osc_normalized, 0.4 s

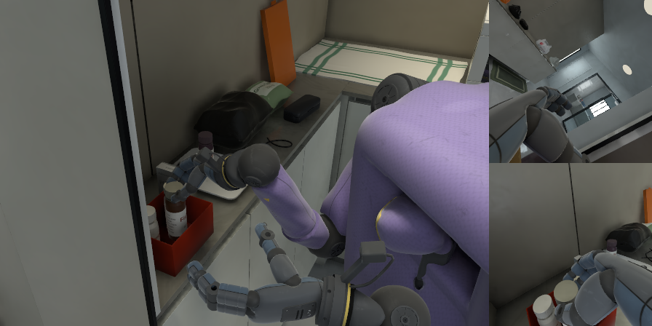R 481 -331 158, 73 -11 -67, -15 -99 0, 28, tips 16 18 105, 26 62 106, 7 62 106. L 465 -8 285, 39 -90 17, -92 -38 11, 83, tips 17 11 104, 26 -92 107, 7 -92 107. Camera 576 372 666, -26 -80 -54, -95 31 1

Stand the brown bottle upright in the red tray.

[0.002, 0.000, -0.187, 0.000, 0.000, 0.000, 0.67, 0.004, 0.007, -0.001, 0.000, 0.000, 0.000, 0.000, 0.000, 0.000, 0.000, 0.000, 0.000, 0.000, 0.000, 0.000, -1.00, 0.000, 0.000, 0.000, 0.000, 0.000, 0.000, 0.000, 0.000, 0.000]
